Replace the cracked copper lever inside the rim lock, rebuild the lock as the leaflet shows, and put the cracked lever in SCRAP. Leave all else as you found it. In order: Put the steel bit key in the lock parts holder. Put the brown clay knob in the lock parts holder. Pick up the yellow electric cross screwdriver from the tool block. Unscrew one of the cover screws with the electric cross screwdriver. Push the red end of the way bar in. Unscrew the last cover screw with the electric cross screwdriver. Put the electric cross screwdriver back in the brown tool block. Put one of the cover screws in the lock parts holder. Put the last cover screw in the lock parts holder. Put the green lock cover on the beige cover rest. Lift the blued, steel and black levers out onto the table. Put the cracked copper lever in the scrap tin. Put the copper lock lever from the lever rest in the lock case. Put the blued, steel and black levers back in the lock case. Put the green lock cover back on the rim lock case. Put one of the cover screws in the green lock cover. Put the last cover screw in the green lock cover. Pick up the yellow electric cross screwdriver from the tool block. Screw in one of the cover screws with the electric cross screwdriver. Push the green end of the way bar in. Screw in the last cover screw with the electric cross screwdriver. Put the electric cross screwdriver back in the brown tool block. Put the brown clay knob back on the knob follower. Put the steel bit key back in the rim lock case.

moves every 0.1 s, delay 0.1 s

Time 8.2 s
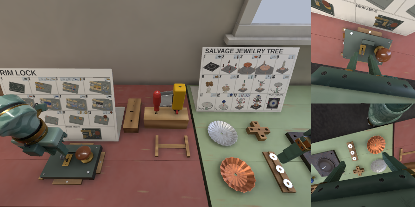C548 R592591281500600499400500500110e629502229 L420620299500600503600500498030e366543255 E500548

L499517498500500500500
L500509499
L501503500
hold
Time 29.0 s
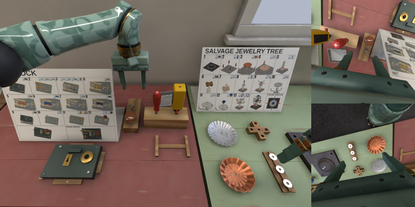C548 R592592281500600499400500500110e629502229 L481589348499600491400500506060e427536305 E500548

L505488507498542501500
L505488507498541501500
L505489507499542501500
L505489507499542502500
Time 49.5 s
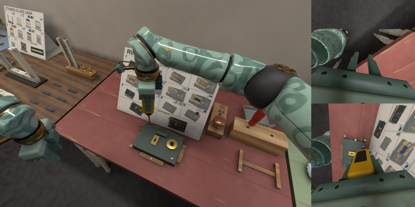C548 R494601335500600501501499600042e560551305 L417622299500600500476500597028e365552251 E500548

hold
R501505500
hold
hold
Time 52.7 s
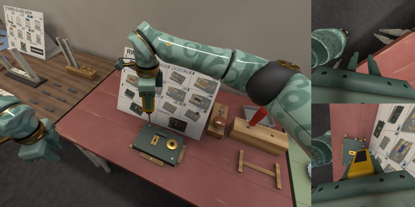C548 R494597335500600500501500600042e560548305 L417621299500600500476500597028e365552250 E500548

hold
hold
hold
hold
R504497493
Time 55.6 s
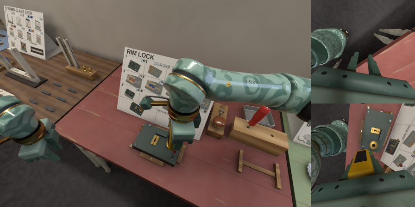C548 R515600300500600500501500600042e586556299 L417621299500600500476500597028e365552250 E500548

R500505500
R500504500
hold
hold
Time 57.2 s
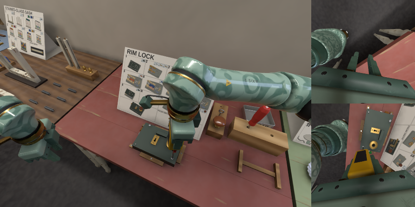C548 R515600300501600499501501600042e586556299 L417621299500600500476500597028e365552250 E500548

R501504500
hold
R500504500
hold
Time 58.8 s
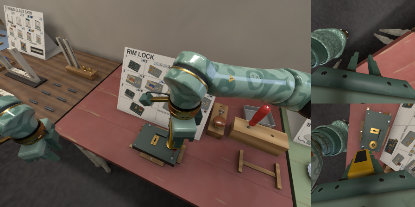C548 R515596299500600500501500600042e586553300 L417621299500600500476500597028e365552250 E500548

R500498500
hold
R501498500
R507497501
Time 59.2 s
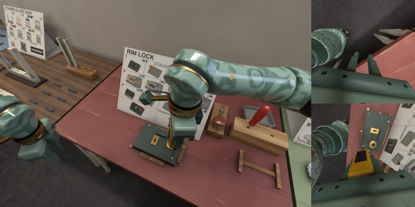C548 R515596299500600499501501600042e586553300 L417621299500600500476500597028e365552250 E500548

R514494502500501500500
R527491504500503500500
R538489506500505500500
R546488507500506500500
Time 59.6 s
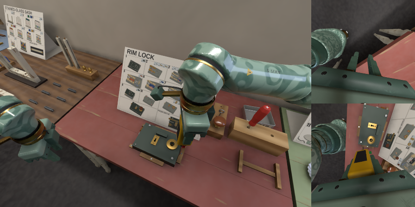C548 R526593301500600500505500600042e597551295 L417621299500600500476500597028e365552250 E500548

R549488508500506500500e542493474
R550488508500506500500
R550488509500506500500
R550487509500506499500
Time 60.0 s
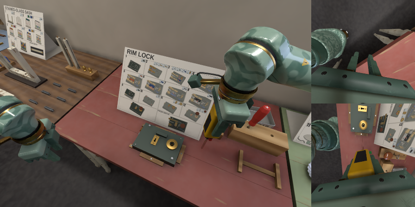C548 R547588305499600500514500599042e615547283 L417621299500600500476500597028e365552250 E500548

R550487509500507499500
R549488508500507500500
R550488509500506500500
R550488509500506500500
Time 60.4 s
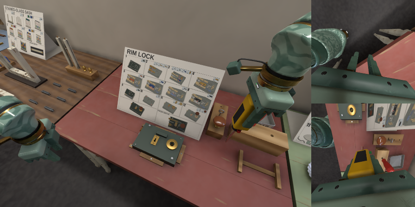C548 R568584309499600500523500597042e627542268 L417621299500600500476500597028e365552250 E500548

R550488509500506500500
R550488508501506499500
R550490508501506499500
R549496509500506500500
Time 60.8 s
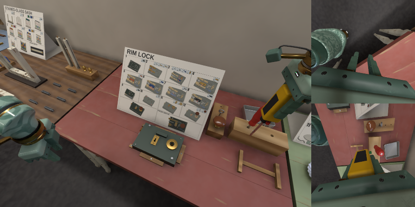C548 R586580312500600500530500595042e632540259 L417621299500600500476500597028e365552250 E500548

R547504509500506500500
R545512509500506499500
R541517508500505499500
R531515505500504499500
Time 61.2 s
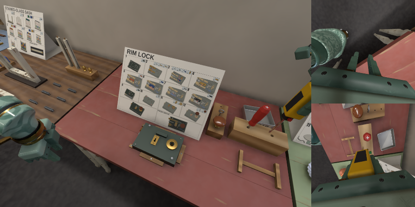C548 R608584317499600500539501592042e635540250 L417621299500600500476500597028e365552250 E500548

R520510503501503500500
R509505502
hold
hold
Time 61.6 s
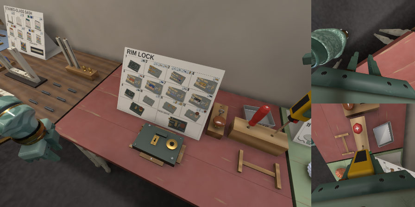C548 R613587318499600500541500591042e636541248 L417621299500600500476500597028e365552250 E500548

hold
hold
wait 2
R500500499
R499502499500501499500
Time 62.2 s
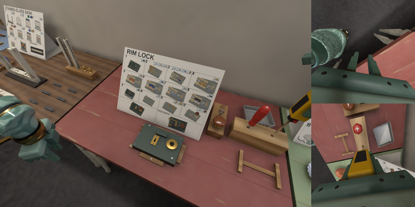C548 R613587318499600500541500591042e636541248 L417621299500600500476500597028e365552250 E500548

R498503499500502499500
R498504499500502500500
R499504499
R500504499500501500500
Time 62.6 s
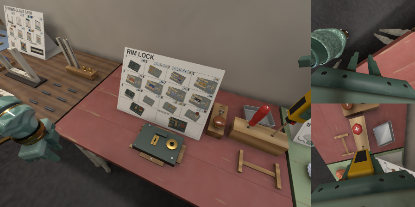C548 R613589317500600500543500590042e636541248 L417621299500600500476500597028e365552250 E500548

R500504499
R499504499
R499504499
R500504500
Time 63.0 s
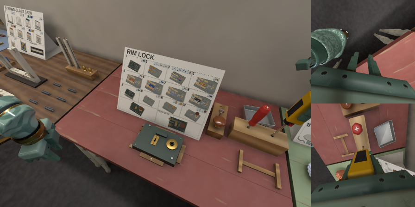C548 R612592317500600500544500590042e636542248 L417621299500600500476500597028e365552250 E500548

R501504500
R500504500
R500504499
R500502499
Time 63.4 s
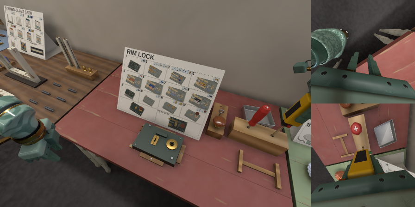C548 R613594317500600500544500590042e636542248 L417621299500600500476500597028e365552250 E500548

hold
hold
R500504500
R500510500
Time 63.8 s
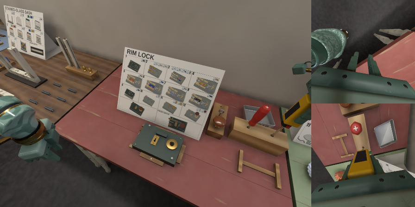C548 R613595317500600500544500590042e636542248 L417621299500600500476500597028e365552250 E500548

R499518500
R499522499
R500520500
R500514500
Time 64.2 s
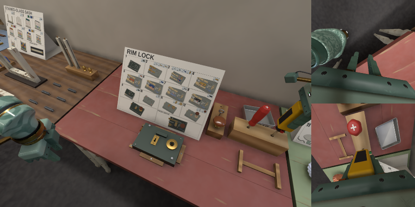C548 R613604317500600500544500590042e635545248 L417621299500600500476500597028e365552250 E500548

R500509499
R500504499
R500501500
hold
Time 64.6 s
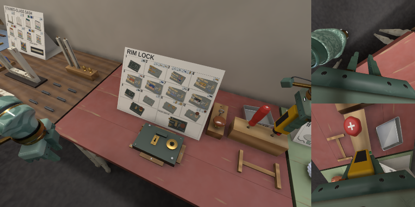C548 R613607317500600500544500590042e636545249 L417621299500600500476500597028e365552250 E500548

hold
R500501499500500500500
hold
hold
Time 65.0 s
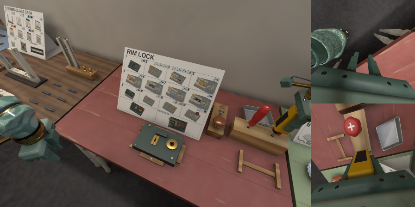C548 R613607317500600500544500590042e635545249 L417622299500600500476500597028e365552250 E500548

hold
R500499500
hold
hold
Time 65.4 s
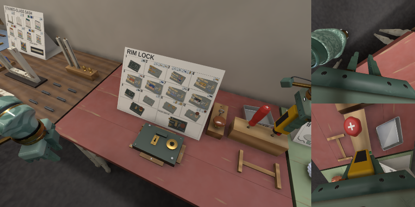C548 R613607317500600500544500590042e635545248 L417621299500600500476500597028e365552250 E500548

hold
R500499499500500500532
R500500499
hold
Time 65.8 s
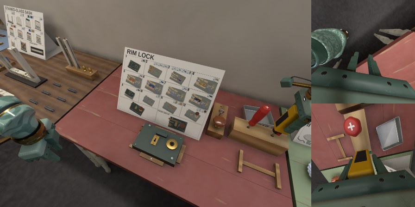C548 R613607317500600500544500590069e635545248 L417621299500600500476500597028e365552250 E500548

R500500500
hold
hold
R500499500
R500495499
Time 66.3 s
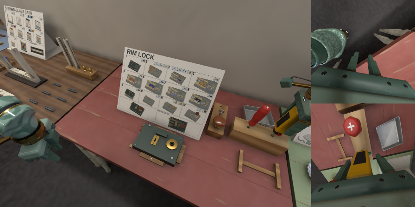C548 R613607317500600500544500590074e635545249 L417621299500600500476500597028e365552250 E500548

R500490499
R500481499
R500472500
R500466500
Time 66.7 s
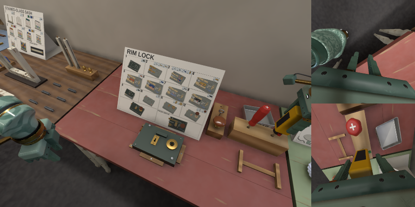C548 R613601317500600500544500590074e636544248 L417621299500600500476500597028e365552250 E500548

R498465499
R494467500500503500500
R488471501500509500460
R476481503499519500460
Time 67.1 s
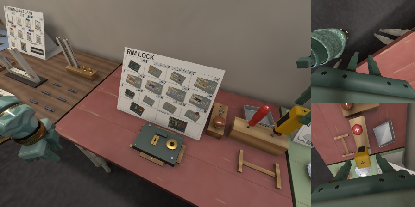C548 R612588317500600500545500589074e635541249 L417621299500600500476500597028e365552250 E500548

R463491505499528500469
R454502507498534499500
R449509507498538499500
R448513507499540500500
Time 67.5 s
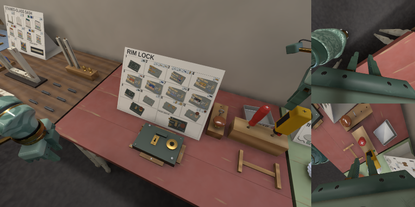C548 R595584320501600499579500561022e631543262 L417621299500600500476500597028e365552250 E500548

R448515506499540500500
R449517507499539500500
R450519507499538500500
R451521507499538500500
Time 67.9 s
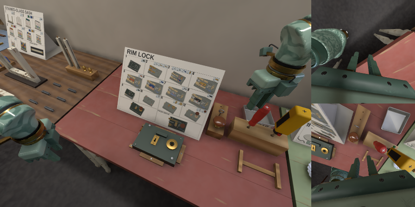C548 R573591323501600497600499507022e621551275 L417621299500600500476500597028e365552250 E500548

R451521507500538501500e471519526
R450522507500537501500e470515525
R450522507499537500500e468514523
R450522507499538500500e467513522
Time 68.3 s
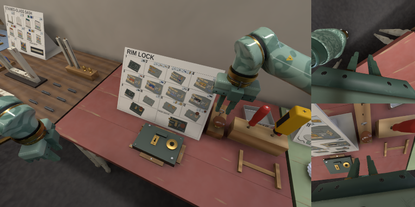C548 R554599326499600497591500459022e611557284 L417621299500600500476500597028e365552250 E500548

R451521507500538501500e466513519
R451521507500537501500e465512517
R451521508500537501500e463509516
R451522508500538501500e462507514
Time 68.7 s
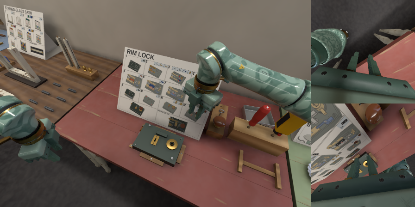C548 R530610329497600497551499414022e592563295 L417621299500600500476500597028e365552250 E500548

R451523508501538501500e462506512
R452524508501536501500e461507510
R454526508501535501500e459509507
R457527508501534501500e459512503
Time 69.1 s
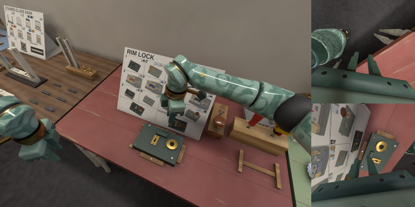C548 R511619332495600499505499400022e579565299 L417621299500600500476500597028e365552250 E500548

R461526507501531501500e461515498
R472521505501522501500
R483514504501514501500
R493507502501507501500
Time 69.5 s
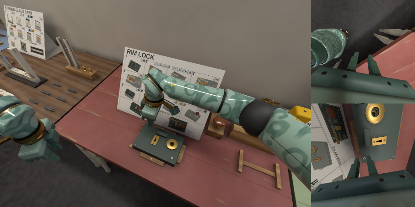C548 R494630335494600502461499408022e560572298 L417621299500600500476500597028e366552250 E500548

hold
hold
hold
hold
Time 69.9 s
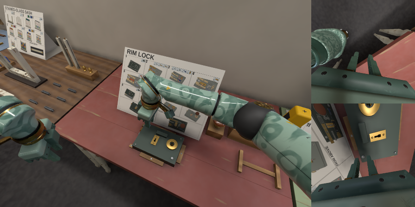C548 R493631335494600503457500410022e560572298 L417621299500600500476500597028e365552250 E500548

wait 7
R501500500
hold
hold
hold
R500502499
R500505499
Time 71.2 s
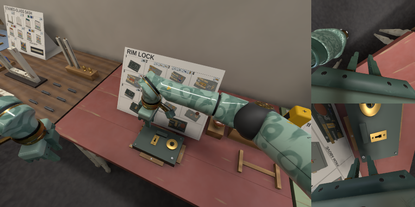C548 R493632335494600503457500410022e560573298 L417621299500600500476500597028e365552250 E500548

R500508499
R500508499
R500506499
R501504500
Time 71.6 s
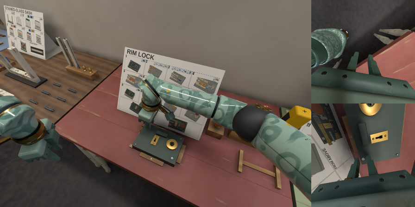C548 R493634335494600503457500410022e560574297 L417621299500600500476500597028e365552250 E500548

R501502500
hold
R500500499501500500478
hold
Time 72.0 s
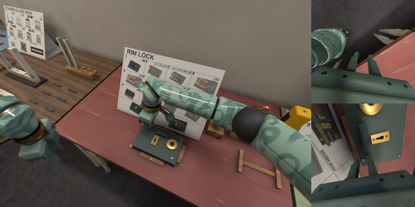C548 R493636335494600503457500410022e560575297 L417621299500600500476500597028e365552250 E500548

R500500500500500500500
hold
hold
hold
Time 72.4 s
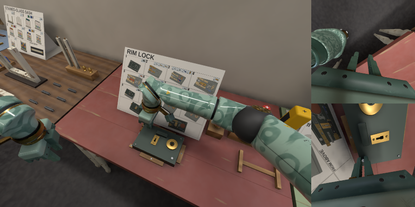C548 R493636335494600503457500410008e560575297 L417621299500600500476500597028e365552250 E500548

R501497500
R501493500
R500489500
R501485499
R505482499
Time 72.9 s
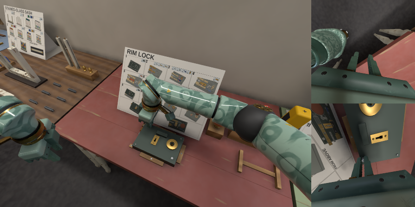C548 R493633335494600503457500410008e560573298 L417621299500600500476500597028e365552250 E500548

R511480498
R524479497
R536477496
R545477496
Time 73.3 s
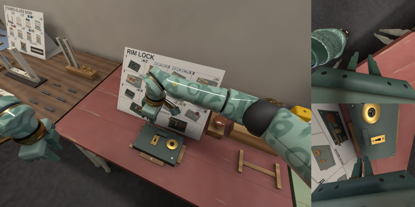C548 R501624334494600504457501410008e572568299 L417622299500600500476500597028e366552250 E500548

R549476495
R550476495
R551477495
R551477495
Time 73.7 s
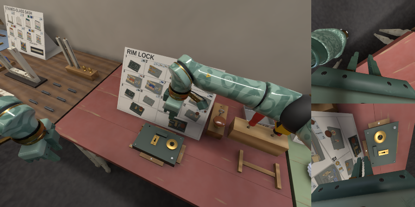C548 R521614333493600504457500410008e591563295 L417621299500600500476500597028e365552250 E500548

R551476495
R551476495
R550476496
R549477499
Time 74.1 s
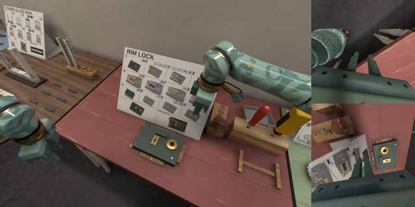C548 R543604331494600503457500410008e608556287 L417621299500600500476500597028e365552250 E500548

R547477504500500500500
R543481515
R539486527500500500500
R534494536
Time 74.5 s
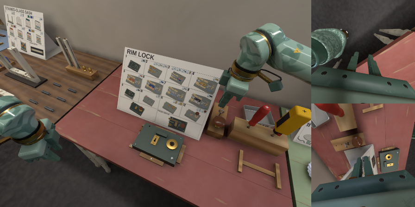C548 R562596335493600503457500410008e616550282 L417621299500600500476500597028e365552250 E500548

R531501541
R525509537
R518518529
R511527517
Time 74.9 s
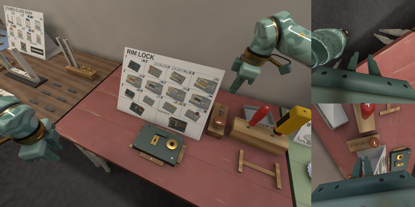C548 R574598350493600502457499410008e611549286 L417621299500600500476500597028e365552250 E500548

R505534507
R501538502
R500539500
R500538500
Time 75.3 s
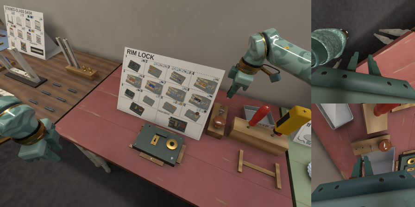C548 R576610354494600502457500410008e610554286 L417621299500600500476500597028e365552250 E500548

R499534500
R499525500
R500516500
hold
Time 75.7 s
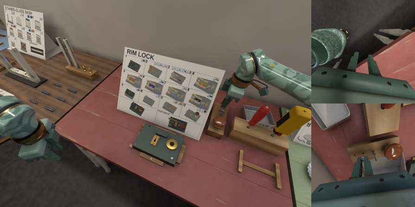C548 R576625354494600502458500409008e607562286 L417621299500600500476500597028e365552250 E500548

R500502499
R500500499
hold
hold
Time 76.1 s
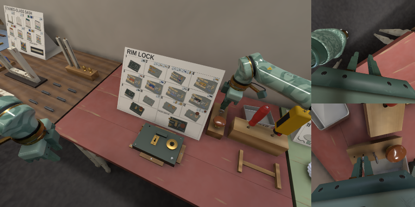C548 R576627354494600503457500409008e607563285 L417621299500600500476500597028e365552250 E500548

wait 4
R500501500
R500503500
R499504499
R499505499
R499505499
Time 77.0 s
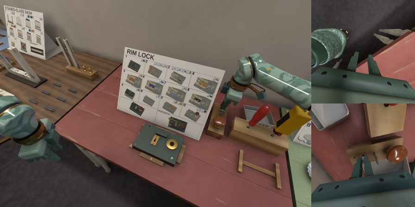C548 R576628353494600503457500410008e607563285 L417621299500600500476500597028e365552250 E500548

R499505500
R500505500
R500506499
R500506499
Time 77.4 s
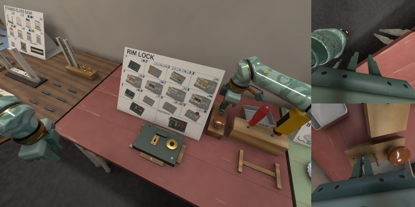C548 R576631353494600503458500409008e606565285 L417621299500600500476500597028e365552250 E500548

R500505500
hold
hold
R500500499
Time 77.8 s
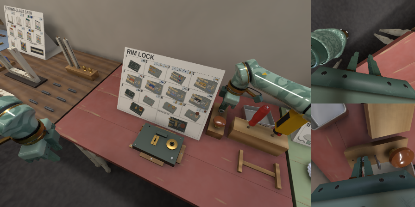C548 R575632353494600503458500409008e606565285 L417621299500600500476500597028e365552250 E500548

hold
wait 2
R500500500500500500514
hold
hold
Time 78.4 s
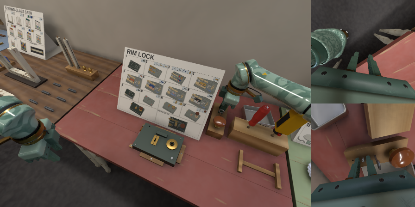C548 R575633354494600503457500409022e606565285 L417621299500600500476500597028e365552250 E500548

R500499499
hold
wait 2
R501494500
R500488500
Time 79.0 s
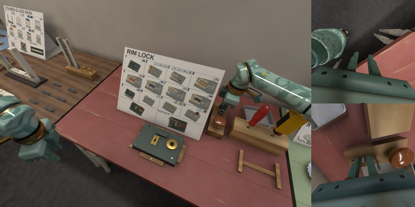C548 R576632353494600503457500409022e606565285 L417621299500600500476500597028e365552250 E500548

R500477499
R500468499
R500460499
R500456499
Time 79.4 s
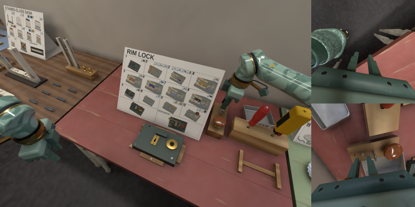C548 R576619353494600503457500410022e609559285 L417621299500600500476500597028e365552250 E500548

R499455499
R499457498
R499464492500498500500
R499475483500496500500
